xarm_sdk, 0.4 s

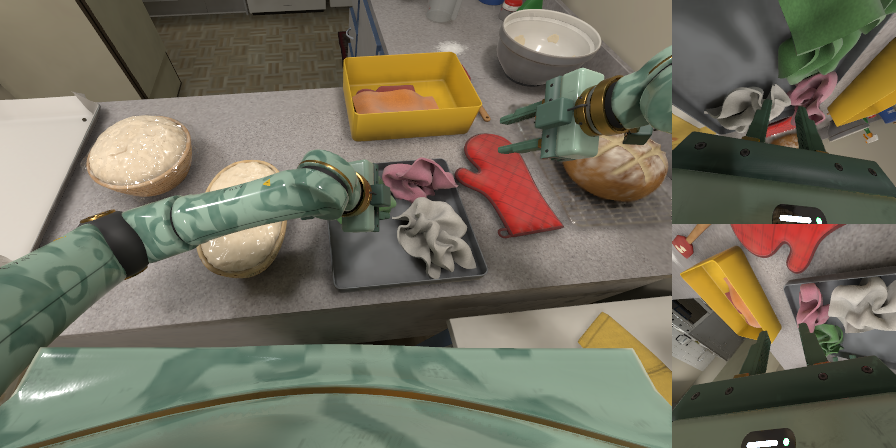R 482 -296 202, 52 33 -79, -84 4 -53, 40. L 409 -89 95, 38 -51 -77, 90 1 44, 33. Base. Head 0 60. Camera 105 0 549, 50 0 -87, 0 -100 0
right.set_servo_cartesian([482.0, -296.1, 201.6, -145.9, 17.6, -81.5])
right.set_gripper_position(307)
left.set_servo_cartesian([408.8, -88.8, 95.4, 150.2, 27.7, 75.7])
left.set_gripper_position(255)
base.move(0.0, 0.0, 0.0)
head.move(0.1, 60.1)

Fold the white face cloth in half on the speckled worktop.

right.set_servo_cartesian([482.3, -296.1, 201.4, -145.9, 17.6, -81.5])
left.set_servo_cartesian([406.1, -102.8, 77.0, 158.6, 35.9, 91.8])
left.set_gripper_position(217)
base.move(0.0, -0.2, 0.0)
